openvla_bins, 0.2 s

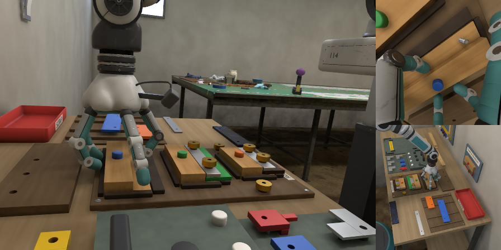R -124 63 476, -6 98 19, -96 -1 -26, 56, tips 0 -36 137, 110 -36 131, 22 29 137, -21 29 137, -113 -36 129. Base. Camera 195, 8 -97 -23

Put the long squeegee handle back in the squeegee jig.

129 116 126 128 128 128 91 128 128 129 128 128 128 127 128 128 128 128 128 128 128 128 128 128 128
